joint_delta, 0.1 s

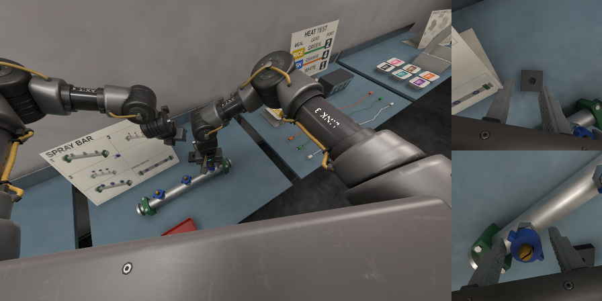R joints 90 -9 -125 88 -55 0 8, 449 15 101, 0 0 -100, 2 100 0, 58. L joints 95 23 -115 110 -58 -28 -21, 557 138 197, 42 -10 -90, -24 -97 0, 34. Torso joints 933. Base. Head -8 57. Camera 120 -9 735, 54 -8 -84, -14 -99 0

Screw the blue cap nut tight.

R509499494507507505229500 L504500500502498503503500 T497 B500500500
